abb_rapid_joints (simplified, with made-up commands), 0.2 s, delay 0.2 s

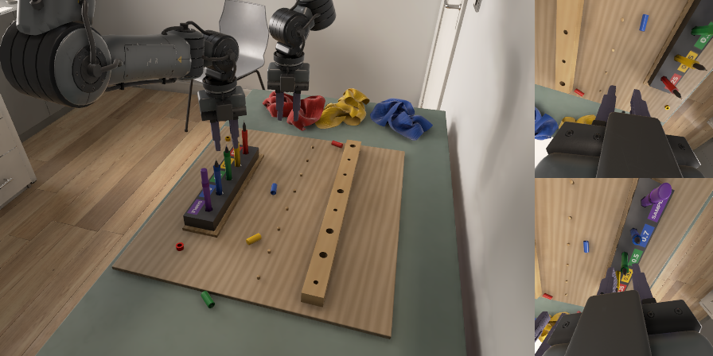R joints -6 26 -85 107 22 -79 123, 65 -25 949, 1 1 -100, -87 -50 -2, 29. L joints 8 36 -66 109 -62 -66 51, 169 125 960, 0 0 -100, -98 -19 0, 28. Torso joints 725. Base. Camera 397 -755 1426, -25 77 -59, 95 30 -1
T_ROB_R: MoveAbsJ [-5.9,26.3,-84.7,106.6,22.5,-78.5,123.2], v10, fine, tool0;
T_ROB_R: g_MoveTo 28.7;
T_ROB_L: MoveAbsJ [7.8,36.1,-66.4,109.4,-62.3,-66.3,50.6], v10, fine, tool0;
T_ROB_L: g_MoveTo 27.9;
Set_torso [725.4];
Set_base [0.0,0.0,0.0];

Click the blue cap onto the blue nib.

T_ROB_R: MoveAbsJ [-12.8,33.3,-73.6,120.6,13.8,-78.1,113.7], v300, fine, tool0;
T_ROB_L: MoveAbsJ [7.8,32.0,-66.6,106.9,-63.5,-68.3,51.5], v100, fine, tool0;
